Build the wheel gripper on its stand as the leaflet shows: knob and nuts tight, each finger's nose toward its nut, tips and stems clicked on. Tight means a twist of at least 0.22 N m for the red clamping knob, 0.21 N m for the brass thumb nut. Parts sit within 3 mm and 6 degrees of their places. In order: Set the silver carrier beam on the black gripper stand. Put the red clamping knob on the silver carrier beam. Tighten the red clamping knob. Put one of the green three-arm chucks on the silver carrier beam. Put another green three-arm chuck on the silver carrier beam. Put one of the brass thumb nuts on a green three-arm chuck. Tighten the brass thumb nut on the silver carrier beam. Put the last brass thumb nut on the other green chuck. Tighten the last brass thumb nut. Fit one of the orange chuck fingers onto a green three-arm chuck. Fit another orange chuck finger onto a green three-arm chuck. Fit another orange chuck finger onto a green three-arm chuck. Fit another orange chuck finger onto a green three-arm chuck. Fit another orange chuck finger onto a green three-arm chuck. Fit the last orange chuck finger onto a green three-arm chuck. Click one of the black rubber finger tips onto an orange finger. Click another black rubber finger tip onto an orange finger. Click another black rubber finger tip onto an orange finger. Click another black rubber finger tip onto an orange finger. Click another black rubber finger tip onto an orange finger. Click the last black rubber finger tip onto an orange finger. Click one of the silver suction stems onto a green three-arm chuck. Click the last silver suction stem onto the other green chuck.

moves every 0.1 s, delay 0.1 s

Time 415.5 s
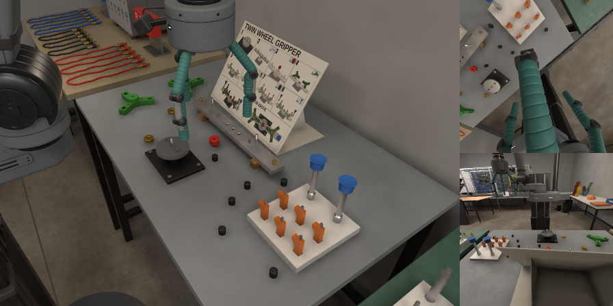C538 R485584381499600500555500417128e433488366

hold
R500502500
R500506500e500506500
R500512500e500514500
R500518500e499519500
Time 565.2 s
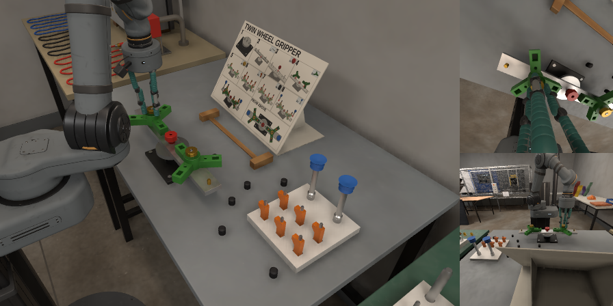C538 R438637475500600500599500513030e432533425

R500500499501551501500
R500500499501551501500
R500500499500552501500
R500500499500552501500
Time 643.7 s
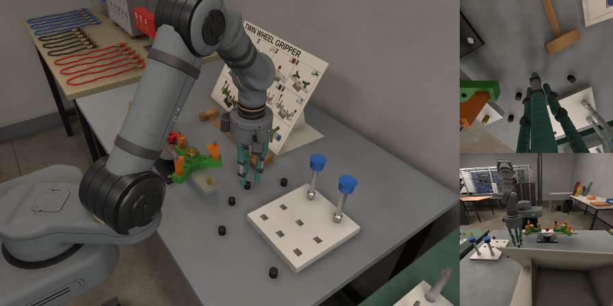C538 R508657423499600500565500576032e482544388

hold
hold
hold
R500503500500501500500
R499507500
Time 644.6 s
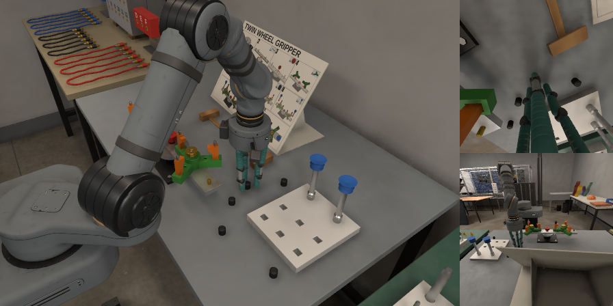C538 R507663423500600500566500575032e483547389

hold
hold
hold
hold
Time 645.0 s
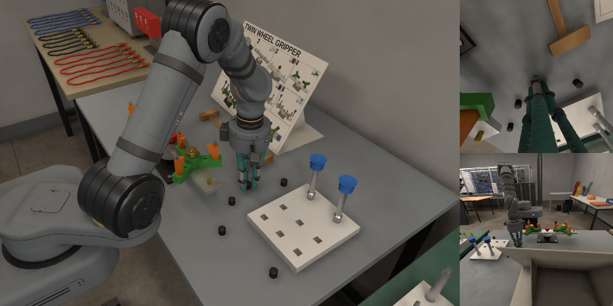C538 R507664423500600500567500574018e483548390

hold
hold
hold
R500499500
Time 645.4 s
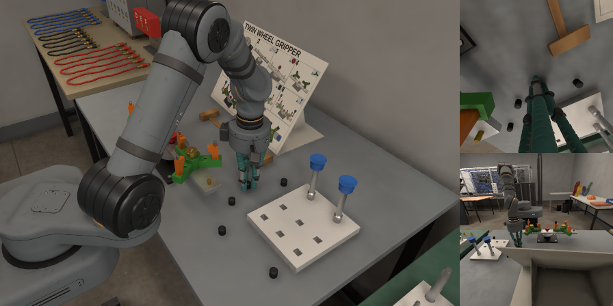C538 R507664423500600500567500574017e483548390

R500494500
R500487500
R499475500
R498463502
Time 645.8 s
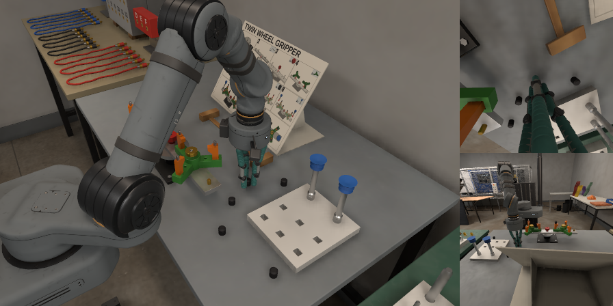C538 R507660423500600500567500574017e482546389

R494451506
R489444512
R481445519
R475450526
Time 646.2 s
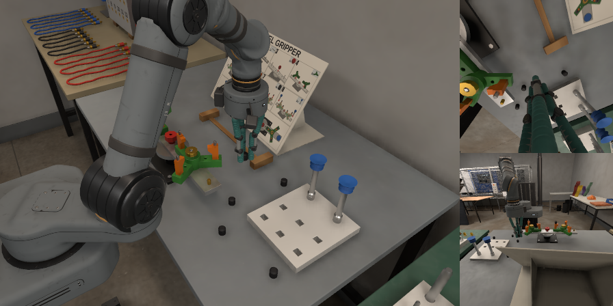C538 R504638427500600501567499574017e475538383

R468459534
R462469540
R458480545
R456489547
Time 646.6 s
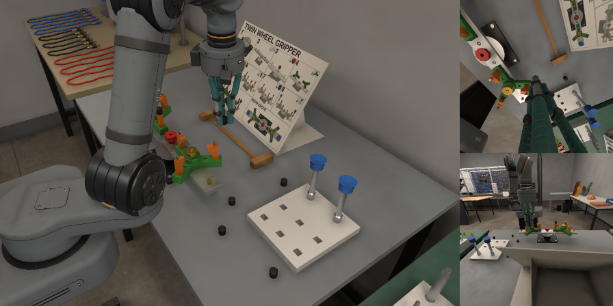C538 R490621442500600500567500574017e467535388

R455496547
R455499547
R455501547
R456501547
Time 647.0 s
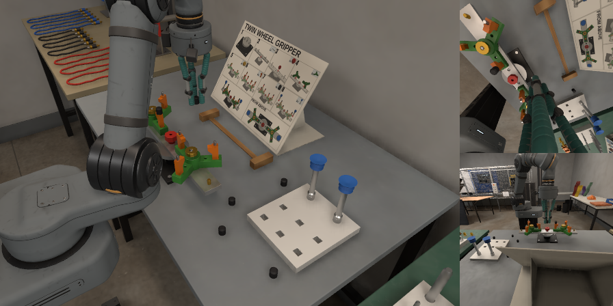C538 R470619462500600499567501574017e459537404

R457502546
R458504545
R463507539
R471509530
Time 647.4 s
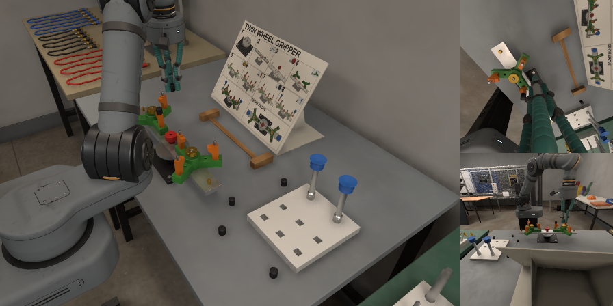C538 R452621482500600499567501575017e449544422

R483510518
R493509508
R499506502
hold
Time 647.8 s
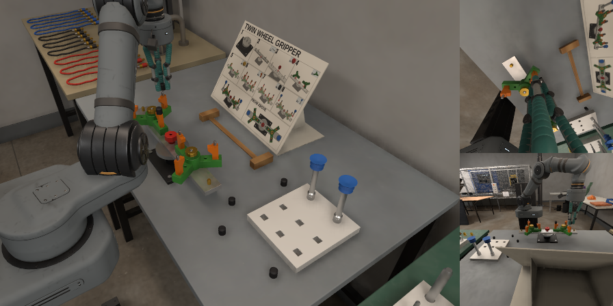C538 R445625489500600499567500575017e443548431

R500500500
hold
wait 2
R499500500
R497501499501500500500
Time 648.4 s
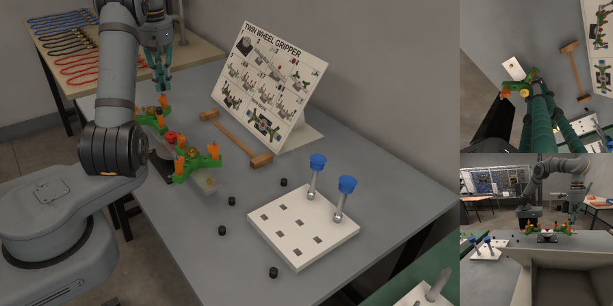C538 R445625489500600500567500575017e444548431

R497502499
R499503499
R501505500e503505500
R500506500
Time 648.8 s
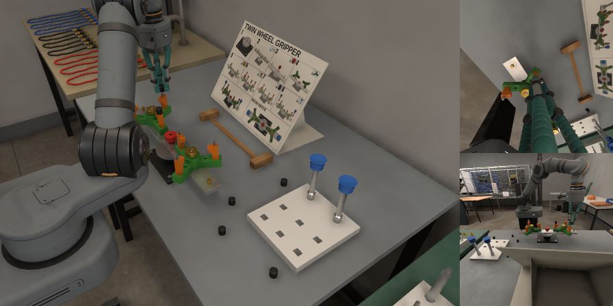C538 R444626489500600500567499575017e444548430

R500505500
R500505500
R500506500
R500506500
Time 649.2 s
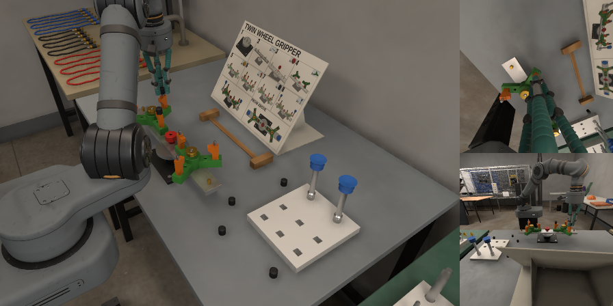C538 R444628489500600501567499575017e444549430

R500506500
R500506500
R500507500
R500508500
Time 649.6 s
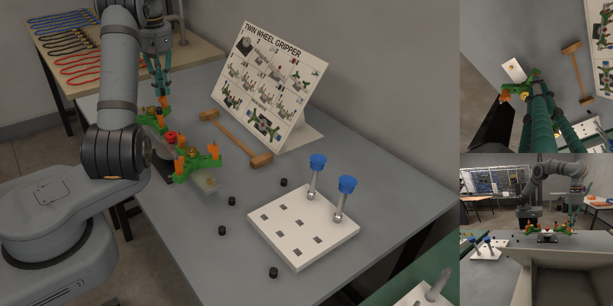C538 R444629489500600501567499575017e444550430

R500505500
R500502500
R500500500
hold
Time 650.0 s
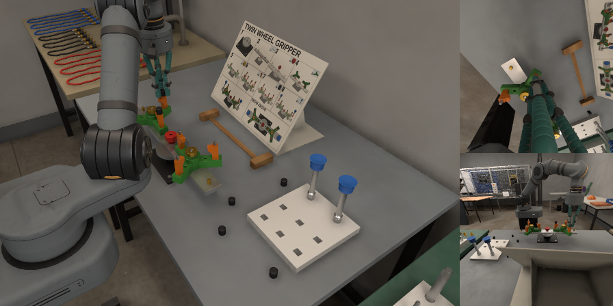C538 R444630489500600501567499575017e444550430

hold
R499500500500500500514
R499500500500500500511
R500500500
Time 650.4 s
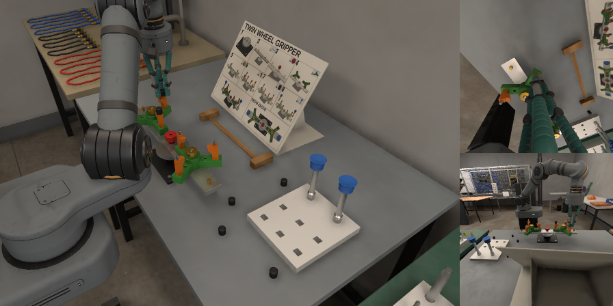C538 R444630489500600500567499575018e444550430

hold
hold
hold
R500498500
R500493500
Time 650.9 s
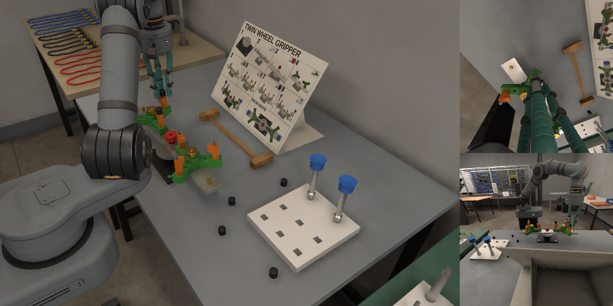C538 R444630489500600500567499575028e444550430

R500487499
R502482497
R507481490500499500500
R514482478
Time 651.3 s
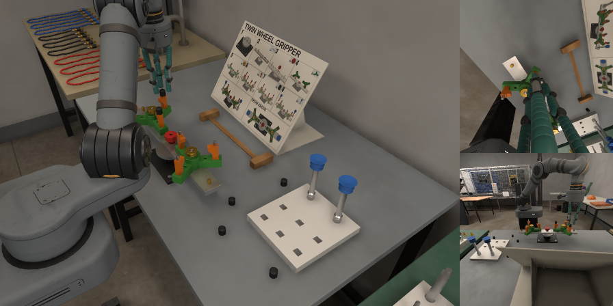C538 R445625488500600501567499575028e444548429

R522485466499498500504
R529487457499497500500
R532489453500496500500
R533491450499496500500
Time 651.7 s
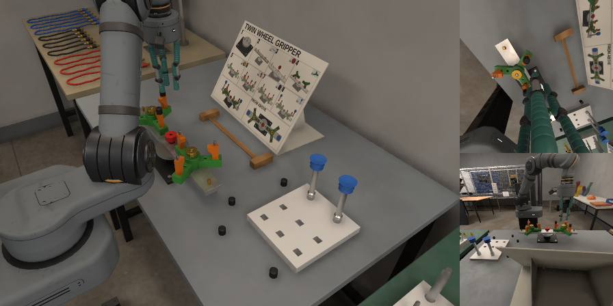C538 R454618475500600501564499577032e450541416

R534493449499496500500
R534494450499496501500
R534495450499496500500
R533496450498496500500
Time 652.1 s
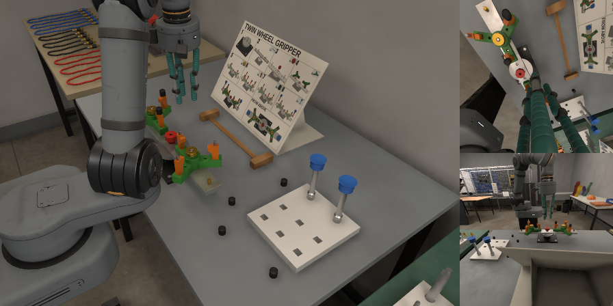C538 R468614453500600502559499581032e457533395

R533498450498496500500
R534504450499496500500
R533513452499496500500
R530524456499496500500
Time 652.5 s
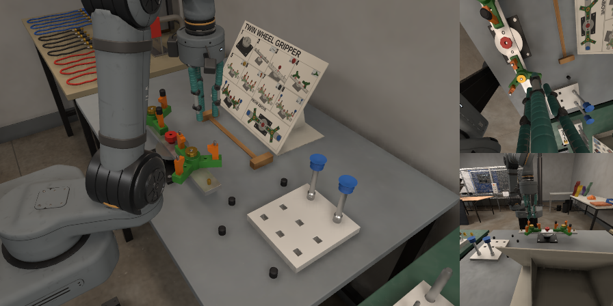C538 R483614431500600501554499584032e460530377

R526534462499496500500
R521544469499496499500
R516551476499496499500
R511554485500496499500
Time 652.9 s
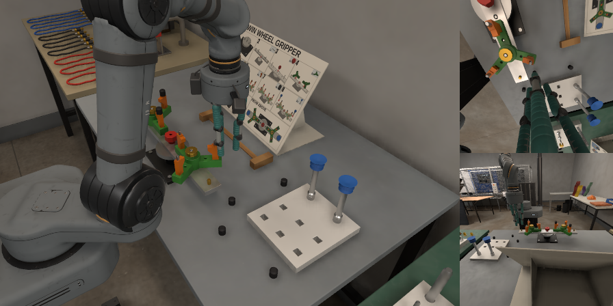C538 R494629414499600501549500587032e465531369

R507552491500497499500
R503545496e517516514
R501535499501499500500e514514512
R500522499e509509509
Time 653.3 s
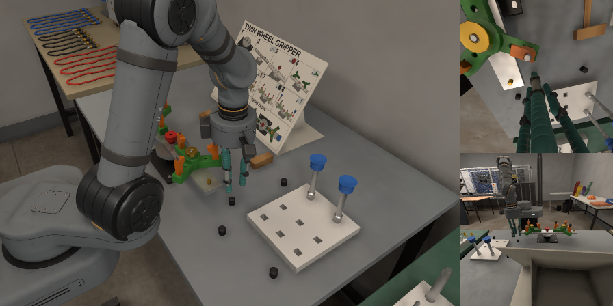C538 R497651409500600499545501589032e473536374

R500512501
R500505501500500499500
hold
hold
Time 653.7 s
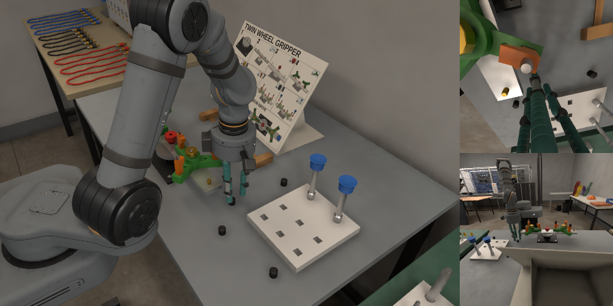C538 R498658409500600500544500590032e475539377

hold
hold
R499503500
R498507499
R498512499
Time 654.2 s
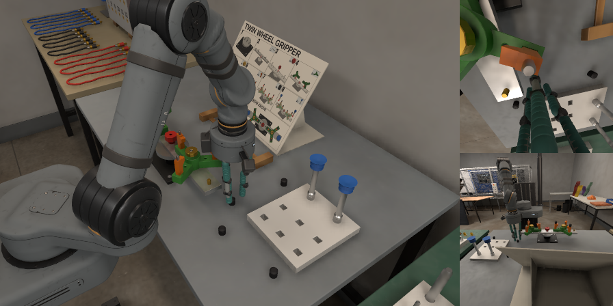C538 R497658409500600500544500590032e475539378

R499514499
R500512500
R500507500500501500476
R500503500
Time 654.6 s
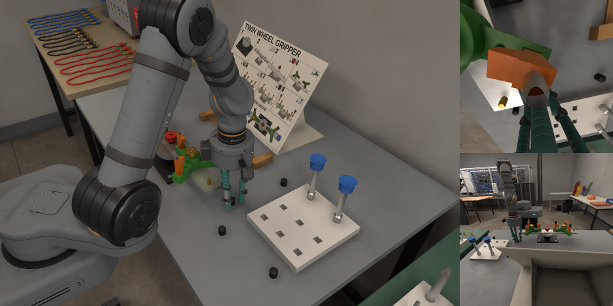C538 R497664409500600500544500590032e477541380

R500501500500500500500
hold
R500500500
hold
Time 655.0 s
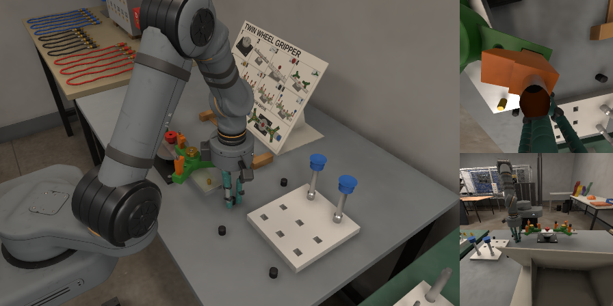C538 R497664409500600500545500590017e478542381

hold
hold
R500499500
R500494500
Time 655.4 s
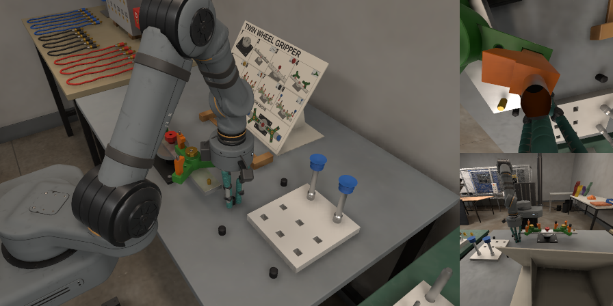C538 R497664408500600500545500590017e478542381

R500488500
R499478500
R499467500
R496455501
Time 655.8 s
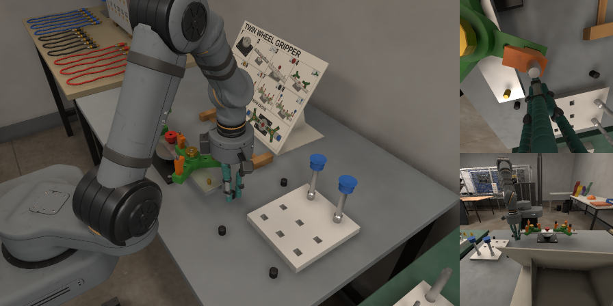C538 R497657409500600500545500590017e475539378

R492447503
R486444505
R480446507
R469453511
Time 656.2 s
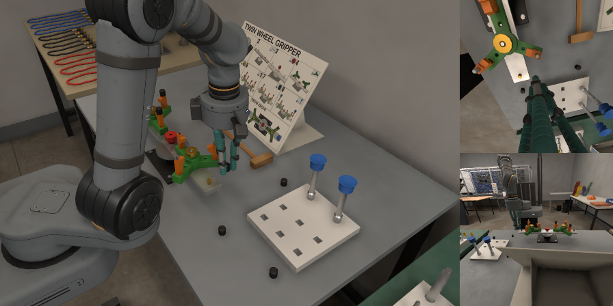C538 R492634410501600501545499589017e466531367

R459463515
R450478519
R445490522
R444497526
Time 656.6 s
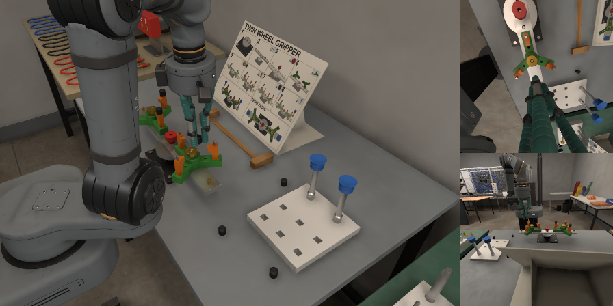C538 R474620417501600500545499589017e457528363

R445499530
R448500534
R452500538
R456500542
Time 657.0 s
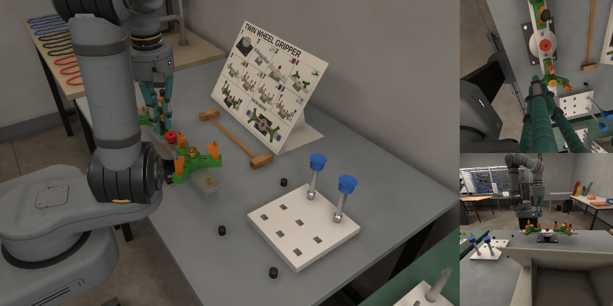C538 R451619430501600499545500589017e452528372

R460500546
R465500550
R469501552
R472502553502500501500
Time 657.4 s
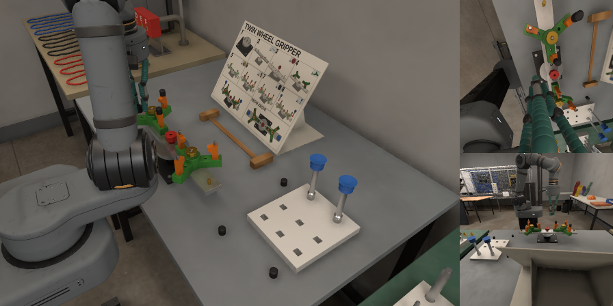C538 R435619451501600499545501589017e445531393

R475503552
R479507544
R484510534
R491511520
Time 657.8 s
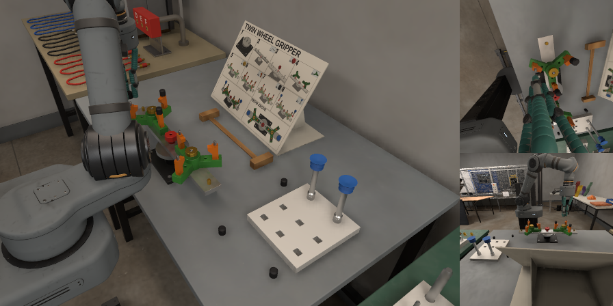C538 R424621471500600499545501589017e437537413

R497510508e500508506
R500506502
hold
hold
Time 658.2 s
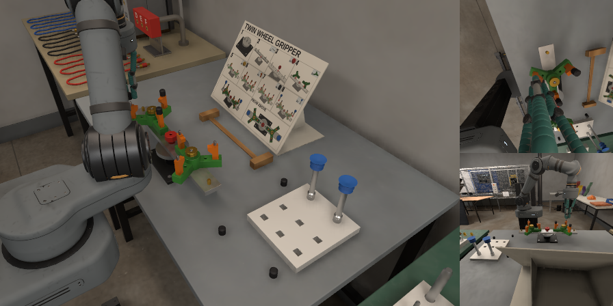C538 R423625475500600500545500589017e435541418

hold
hold
hold
R501501499
R501502499499500500500
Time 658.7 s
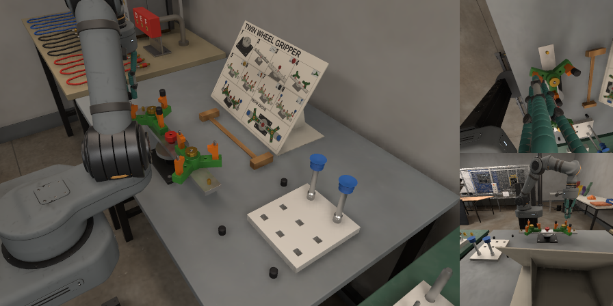C538 R423625475500600500545500590017e436540418

R500503499
R500504500
R500504500
R500504500
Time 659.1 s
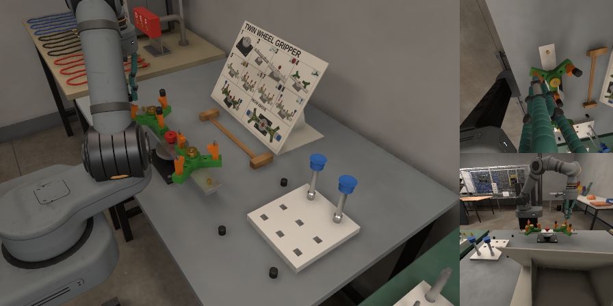C538 R423626475500600499545501589017e436541418

R500505500
R500505500
R500505500
R500505500
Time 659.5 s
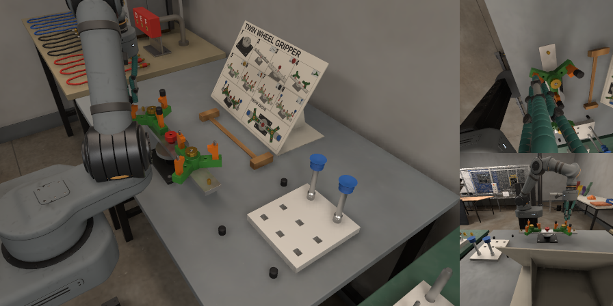C538 R423628475500600500545500590017e436541419

R500505500
R500506500
R500506500
R501507500
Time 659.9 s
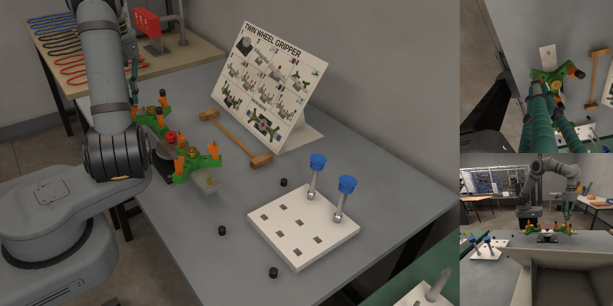C538 R423629475500600500545500590017e436541419

R501507500
R500506500
R500503500
R500501500
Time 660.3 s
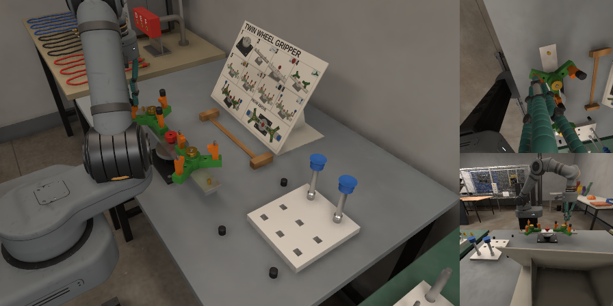C538 R423630475500600500545500589017e436542419

R500500500
hold
hold
R500500500500500500514
R500500500500500500511
